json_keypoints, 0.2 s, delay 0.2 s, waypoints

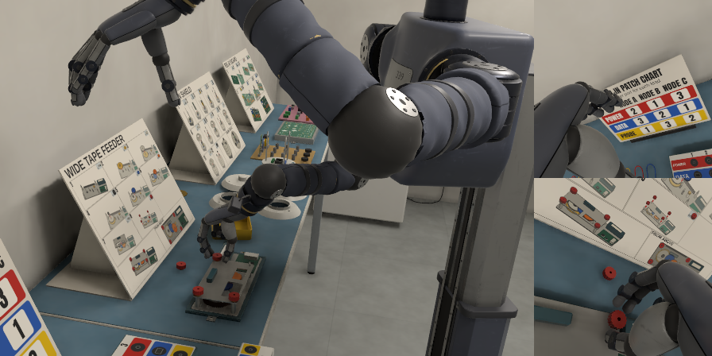R 412 -172 51, 1 1 -100, 83 -56 0, 26, tips 15 26 125, 23 67 125, 6 68 126, -10 40 66, -21 39 59. L 560 254 503, 0 0 -100, -100 0 0, 96, tips 15 12 123, 21 -106 124, 4 -106 125, -13 -107 122, -28 -104 102. Base. Camera 475 1068 699, -12 -93 -35, -99 10 7
{"right": {"points": [410.6, -173.3, 171.2, 392.4, -159.5, 51.2, 430.6, -185.5, 51.3], "thumb": [15.3, 25.9, 124.7], "index": [23.2, 66.8, 125.1], "middle": [6.3, 67.6, 125.7], "ring": [-9.8, 40.3, 66.1], "little": [-21.2, 39.4, 59.0]}, "left": {"points": [559.8, 253.6, 623.3, 501.8, 253.7, 503.3, 617.8, 253.7, 503.2], "thumb": [15.1, 12.0, 123.1], "index": [21.1, -105.7, 124.2], "middle": [4.0, -106.2, 125.3], "ring": [-12.5, -106.9, 121.5], "little": [-28.1, -104.4, 102.2]}, "base": [0.0, 0.0, 0.000]}

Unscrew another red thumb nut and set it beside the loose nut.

{"right": {"points": [410.4, -169.9, 170.4, 399.3, -150.1, 50.4, 422.0, -189.9, 50.5], "thumb": [15.4, 26.0, 124.7], "middle": [6.3, 67.5, 125.7], "ring": [-9.9, 40.9, 65.3], "little": [-20.9, 39.4, 59.2]}, "left": {"points": [559.8, 254.3, 622.9, 501.7, 254.3, 502.9, 617.7, 254.4, 502.9]}, "base": [0.0, 0.0, -0.001]}
